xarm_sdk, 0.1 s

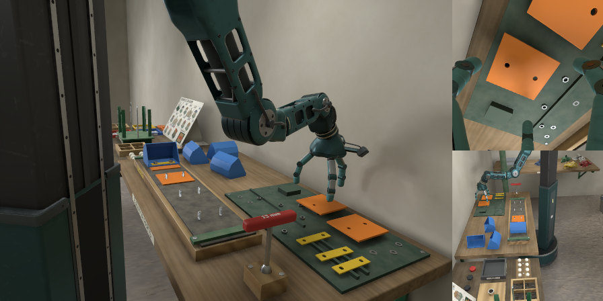R 412 390 938, -1 -1 -100, -83 -55 1, 136, tips 0 -76 152, 66 38 153, -66 38 152. Base. Camera 206 -428 1242, -9 96 -26, 99 11 4
arm.set_servo_cartesian([411.8, 389.6, 938.2, 179.4, 0.0, -56.4])
arm.set_gripper_position(779)
arm.move_thumb(0.0, -76.1, 152.4)
arm.move_index(65.6, 37.8, 152.9)
arm.move_middle(-66.1, 38.2, 152.3)
base.move(0.0, 0.0, 0.0)

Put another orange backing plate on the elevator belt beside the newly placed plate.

arm.set_servo_cartesian([411.0, 389.4, 933.6, 179.9, -0.1, -56.5])
arm.set_gripper_position(781)
arm.move_thumb(0.0, -75.3, 152.5)
arm.move_index(66.1, 37.6, 152.8)
arm.move_middle(-65.8, 38.1, 152.4)
